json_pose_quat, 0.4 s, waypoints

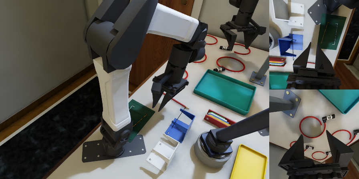R 398 -297 915, -6 -1 -100, -2 100 -1, 75. L 132 149 895, -17 20 -96, 76 65 0, 20. Camera -213 281 1331, 70 -12 -70, -15 -99 1
{"right": {"position": [0.398, -0.297, 0.915], "rotation": [0.031, 0.011, -0.999, 0.006], "gripper": 0.075}, "left": {"position": [0.132, 0.149, 0.895], "rotation": [0.122, -0.414, -0.900, -0.057], "gripper": 0.020}}

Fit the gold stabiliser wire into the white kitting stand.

{"left": {"position": [0.146, 0.200, 0.847], "rotation": [0.175, -0.431, -0.882, -0.078]}}
